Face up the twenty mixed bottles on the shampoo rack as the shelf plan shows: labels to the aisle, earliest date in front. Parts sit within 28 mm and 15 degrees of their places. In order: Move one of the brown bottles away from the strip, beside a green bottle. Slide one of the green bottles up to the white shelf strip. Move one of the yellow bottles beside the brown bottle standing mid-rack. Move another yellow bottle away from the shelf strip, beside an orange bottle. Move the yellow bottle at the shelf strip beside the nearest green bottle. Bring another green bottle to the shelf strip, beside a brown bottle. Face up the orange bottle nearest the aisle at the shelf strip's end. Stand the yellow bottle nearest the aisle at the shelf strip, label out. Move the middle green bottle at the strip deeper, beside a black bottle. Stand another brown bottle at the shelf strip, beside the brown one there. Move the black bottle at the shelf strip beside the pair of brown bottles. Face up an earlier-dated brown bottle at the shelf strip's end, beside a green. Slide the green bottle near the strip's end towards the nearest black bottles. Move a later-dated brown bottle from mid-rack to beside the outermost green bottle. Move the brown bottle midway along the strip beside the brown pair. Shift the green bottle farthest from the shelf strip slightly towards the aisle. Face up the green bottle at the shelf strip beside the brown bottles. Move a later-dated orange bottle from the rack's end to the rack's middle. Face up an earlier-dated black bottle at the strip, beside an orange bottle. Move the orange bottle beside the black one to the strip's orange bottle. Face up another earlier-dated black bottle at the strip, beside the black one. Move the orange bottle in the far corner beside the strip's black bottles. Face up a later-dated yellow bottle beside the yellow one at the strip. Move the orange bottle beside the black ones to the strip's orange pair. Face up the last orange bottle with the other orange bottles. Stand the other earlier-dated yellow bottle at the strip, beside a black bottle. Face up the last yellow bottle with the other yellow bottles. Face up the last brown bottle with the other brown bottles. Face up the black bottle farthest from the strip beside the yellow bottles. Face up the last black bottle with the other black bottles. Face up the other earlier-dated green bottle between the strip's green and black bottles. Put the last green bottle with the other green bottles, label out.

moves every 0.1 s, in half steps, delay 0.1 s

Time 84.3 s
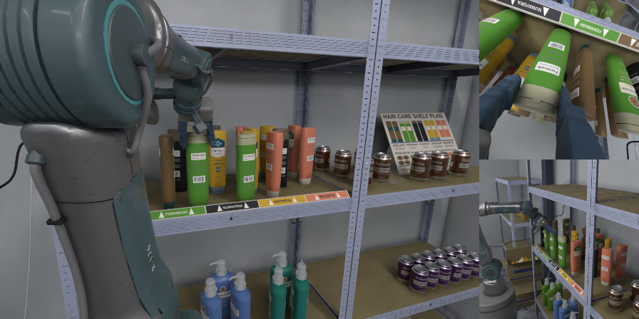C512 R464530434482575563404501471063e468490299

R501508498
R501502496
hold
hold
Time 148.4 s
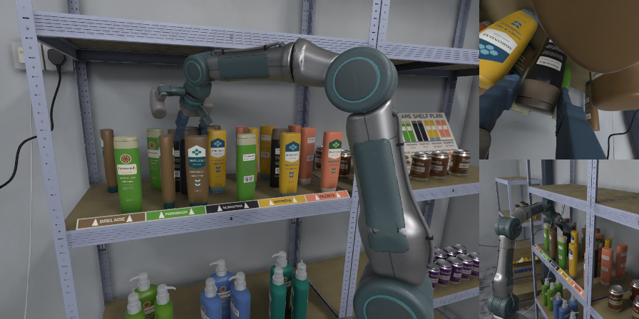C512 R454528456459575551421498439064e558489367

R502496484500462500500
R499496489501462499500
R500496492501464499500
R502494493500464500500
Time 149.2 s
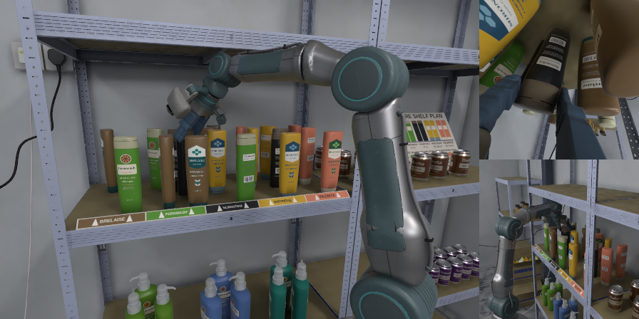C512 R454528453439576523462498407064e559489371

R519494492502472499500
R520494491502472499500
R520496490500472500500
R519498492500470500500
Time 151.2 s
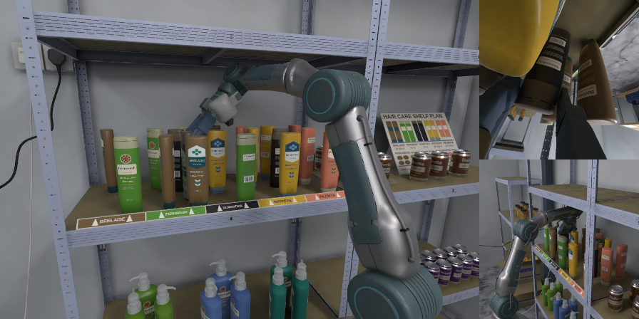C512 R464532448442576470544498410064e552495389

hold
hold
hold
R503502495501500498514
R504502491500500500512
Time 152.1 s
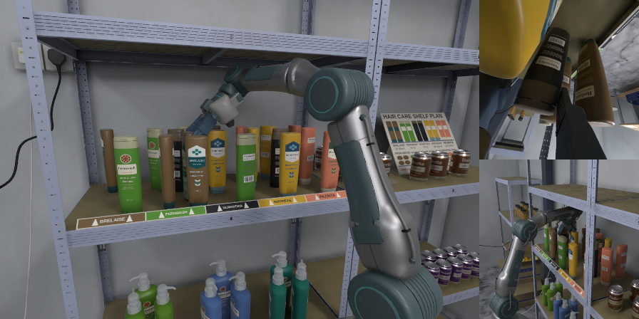C512 R464532447442576470544498410076e553495388

hold
R514480504497500505500
R524462509494500513500
R532452513493500519500
R533448513492500523500
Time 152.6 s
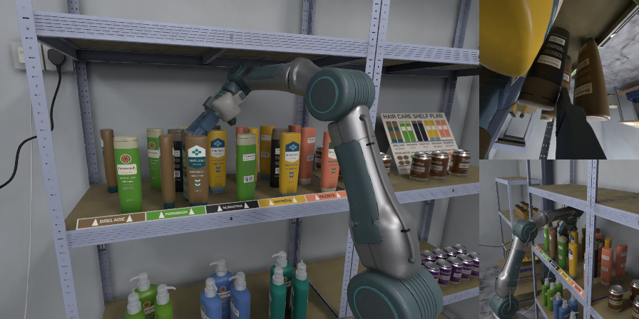C512 R467528449438572468544498410076e555495389

R533446514491502523500
R531450510492506521500
R519462498495516515500
R505478485497526510476
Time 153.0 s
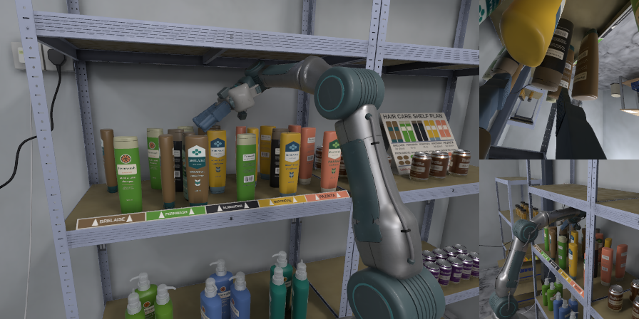C512 R473518452427560467541500409076e560493387

R493488475498534504500
R489496472499538502500
R487498473500538500500
R485498474502538500500
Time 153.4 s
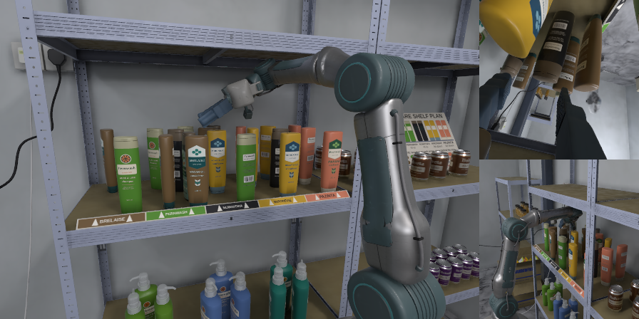C512 R472516447419557485518500402076e567488370

R484498473502538498500
R484498475500538498500
R484498476500538500500
R485498477500538500500
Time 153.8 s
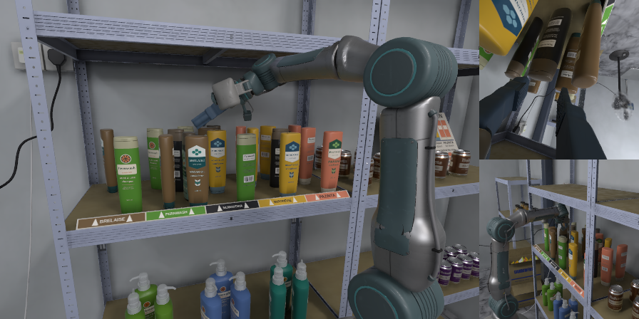C512 R468516442419558508490500401052e573487357

R482498474502538500500
R481496475502538500500
R482498478500536500500
R480498479500536500500
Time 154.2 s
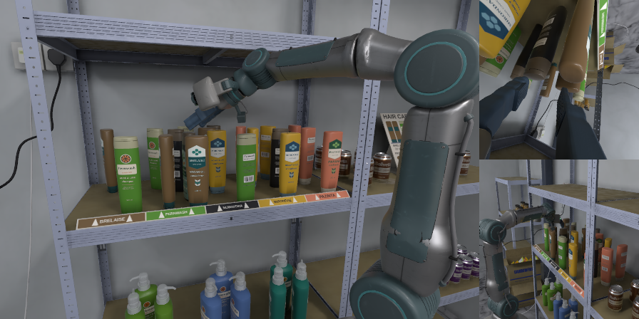C512 R464516437424557531463501407052e579487350

R478496479500538500500
R478496478500538500500
R479496480500538500500
R479498483501538502500
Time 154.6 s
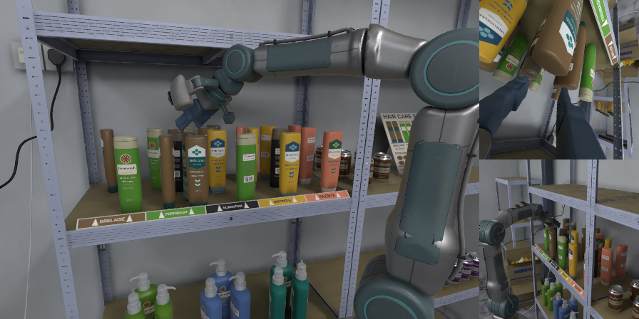C512 R459516433435558550440501420052e580487352

R479496486501538502500
R478496487500538500500
R477496486500538500500
R476498488502538501500
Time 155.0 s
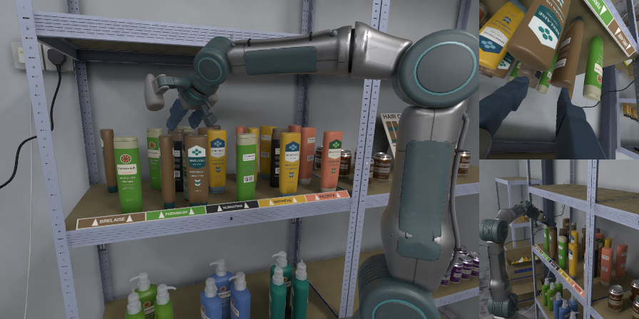C512 R454516430451558565420501440052e572487356

R478496489502538501500
R479496489502536501500
R480498491500534500500
R482498492500532500500
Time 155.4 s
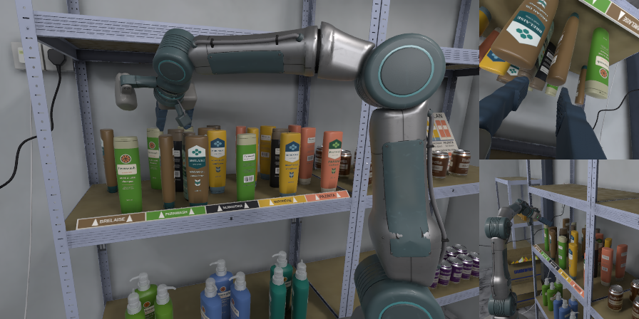C512 R448516428470557576407501463052e557489358

R485498494500528500500
R491496495502520501500
R499496498502510501500
hold
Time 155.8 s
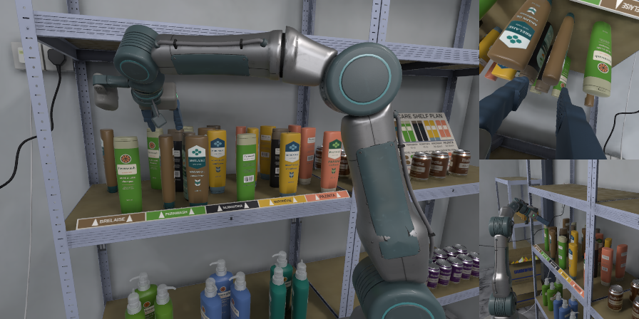C512 R445516427484557581402501480052e547491359

hold
hold
hold
R497518512492500500500
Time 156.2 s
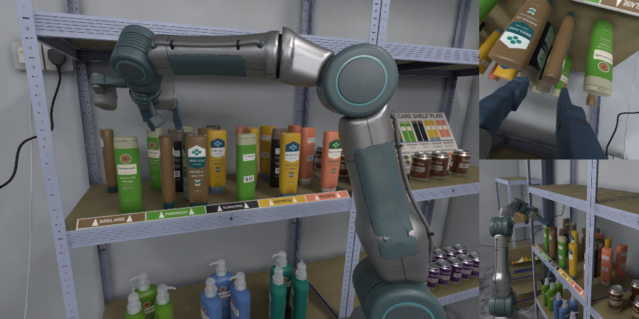C512 R445516427484557581402501481052e547491359

R496536526484500498500
R494546536480500498500
R497544534480500498500
R498536528484500497500
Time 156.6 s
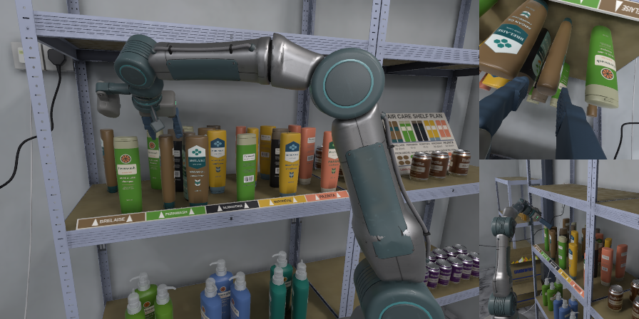C512 R443525434486567573402500481052e543492363

R500528522486500497500
R503522517490500498500
R507514514494500499500
R509504506496500499500
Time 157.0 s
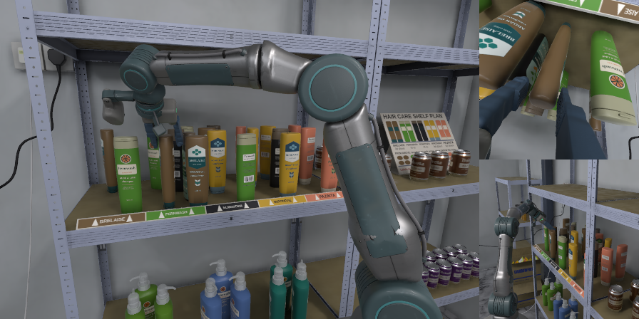C512 R443530438487572568402500481052e541493365

R506498501
hold
R502498498500500500460
R502498498500500500460
R502498498500500500460
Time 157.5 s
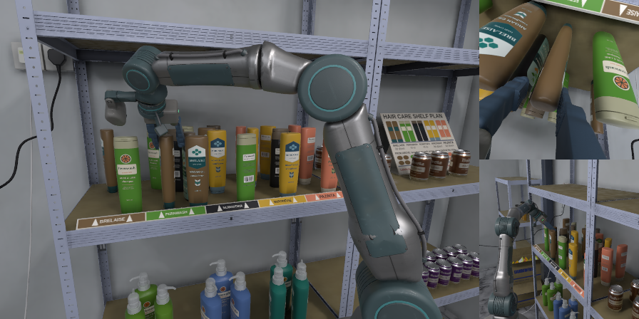C512 R444531439487573567402500481052e541493366

R502496498502500500460
R504496499502500500490
R504496499500500502490
R504494499500500502490
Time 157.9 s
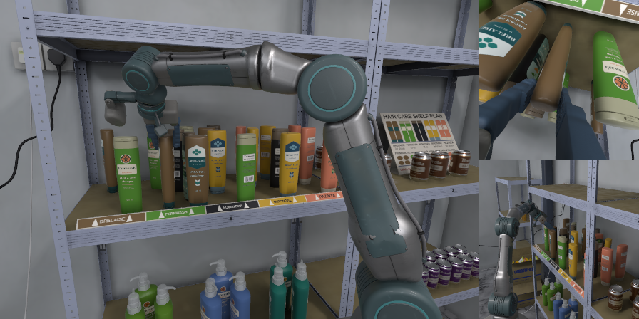C512 R444531439487573567402500481039e541493365

R502482498
R503470496
R503474496
R505486497
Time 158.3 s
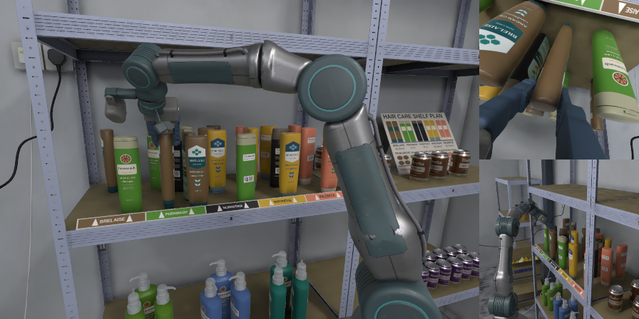C512 R444527439487573567402499481039e541493365

hold
hold
R502494498500500498500
hold
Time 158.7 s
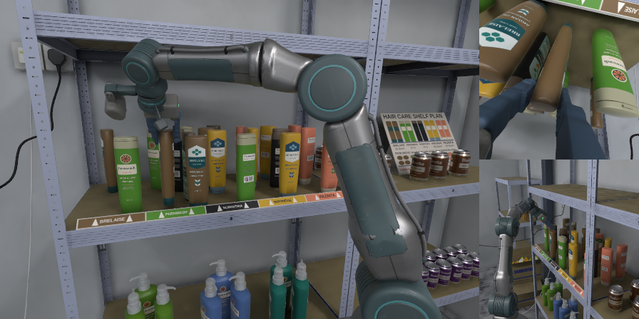C512 R444527439487573567402500481039e541493366

hold
hold
R491496502502492502500
R476496509502482502500
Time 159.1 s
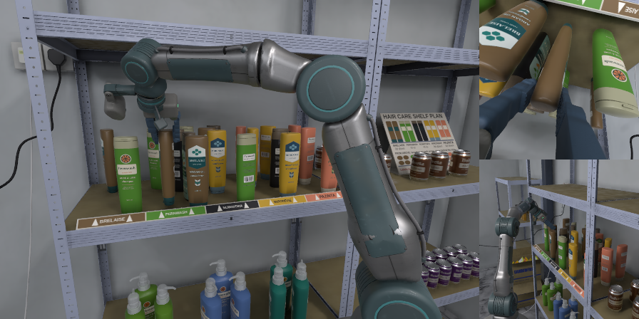C512 R443527439485573567402499479039e541493366

R471496520500472502500
R472496530500466500500
R473494534500464500500
R471494532500462500500
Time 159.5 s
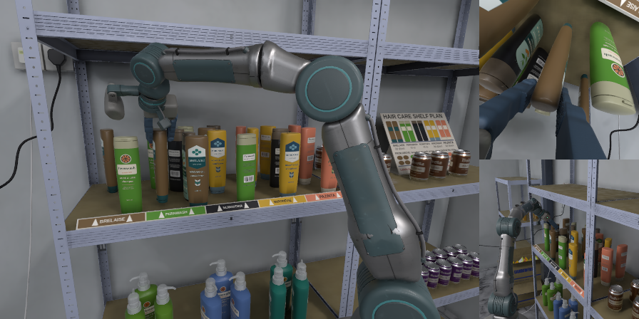C512 R436527445470573562410499457039e541494368

R466494526502462501500
R462494520502460501500
R455494511500460500500
R451494506500462500500
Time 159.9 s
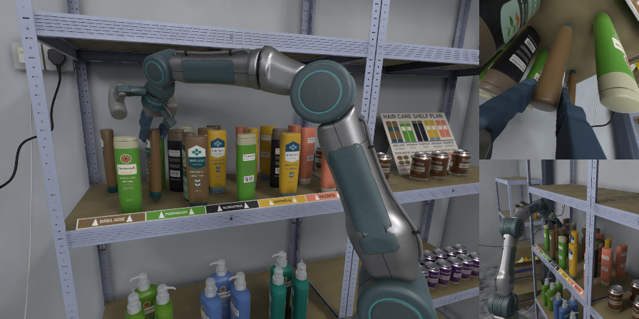C512 R427527450454573551425499433039e539495373

R447494497502462501500
R446494489501462501500
R442494482501460502500
R437496473500460500500
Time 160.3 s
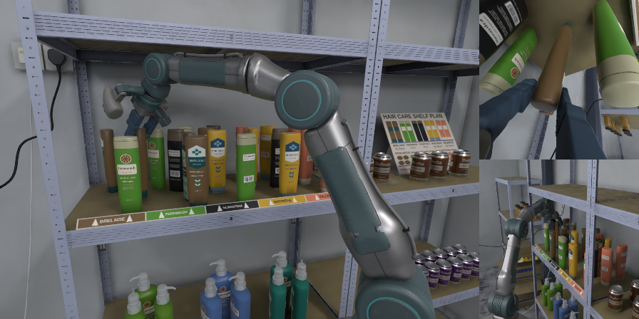C512 R414527448442573536447499415039e533499379

R432496458500462500500
R434494443501462502500
R448494427501462502500
R467494418501460502500
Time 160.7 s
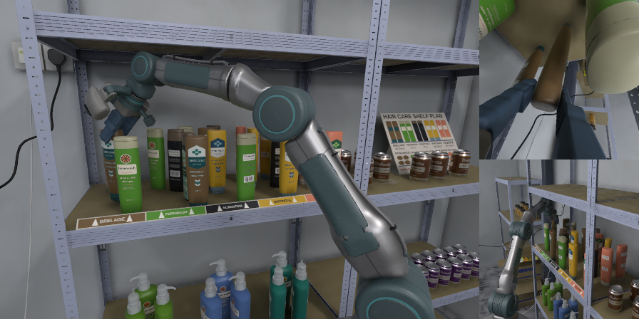C512 R400527438434573518472499404039e524505382

R486492419500460500500
R498494425500462500500
R508496430500462500500
R515496433500462500500
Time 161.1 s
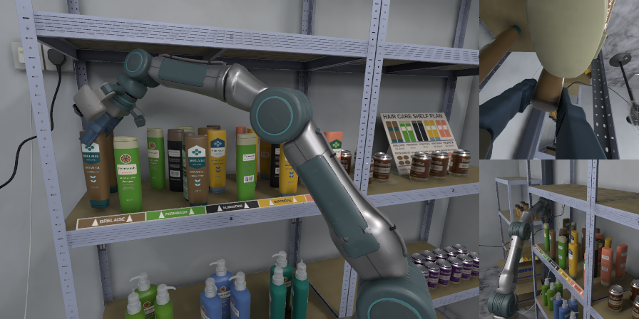C512 R398527422431573499500499400039e524504380

R526494440500464500500
R529496450500468500500
R531500464500476500500
R527504477500484500500
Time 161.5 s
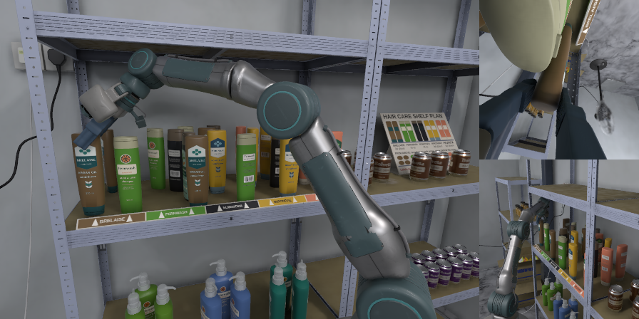C512 R403527412433572484523499403039e528502379

R517508487500492498500
R510508494
R505510497
R504508499
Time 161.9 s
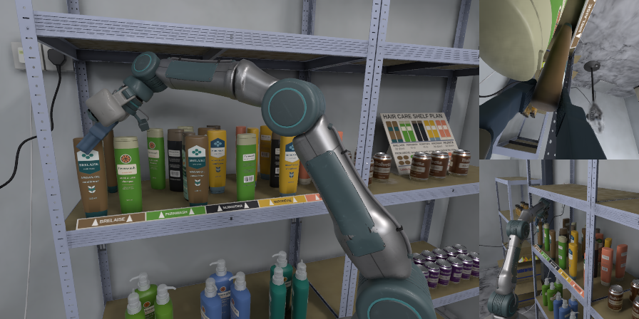C512 R404530410435573481527499404039e529501378

R504502499499500502500
hold
hold
hold
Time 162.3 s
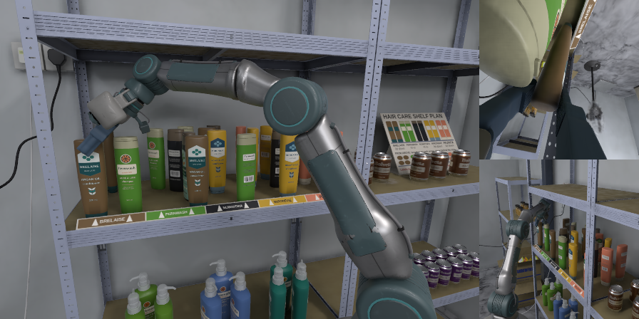C512 R404530410434573481527499404039e529501378

hold
R501494498
R499492498
R495490497
R495492497
